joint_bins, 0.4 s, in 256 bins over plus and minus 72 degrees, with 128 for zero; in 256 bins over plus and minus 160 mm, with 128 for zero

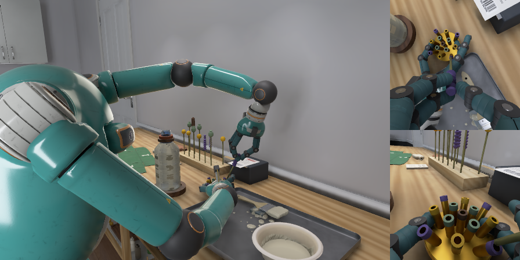R joints 57 13 -57 69 117 -24 3, 472 223 33, 13 97 -22, 98 -10 14, 72, tips 0 -32 147, 12 75 147, -12 39 147. L joints 114 31 -99 62 -73 99 43, 535 123 168, -19 35 -92, 97 -9 -23, 1, tips 0 9 145, 12 -11 146, -12 -7 146. Torso joints 456. Base. Camera 211 -711 447, 20 96 -21, 98 -21 -3

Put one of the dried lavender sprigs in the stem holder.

128 128 128 128 128 128 128 115 128 128 128 128 128 128 128 128 128 126 129 128 130 127 126 129 0 128 128 128 128 128 128 128 128 128 128 128 128 128
